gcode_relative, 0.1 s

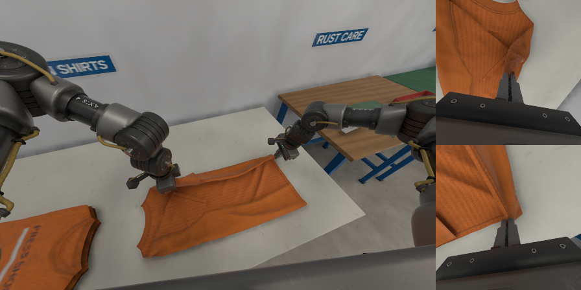R 556 -344 72, 24 6 -97, 96 12 24, 3. L 420 130 151, 22 0 -98, 96 20 21, 3. Base. Head -6 48. Camera 128 -9 661, 67 -7 -74, -10 -99 0

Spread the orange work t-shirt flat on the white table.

T1 G91 G1 X-4.9 Y-0.9 Z-2.7 A0.1 B-0.3 C0.0 S4.8
T2 G91 G1 X-9.6 Y-2.0 Z-6.8 A0.2 B-0.4 C0.5 S0.0
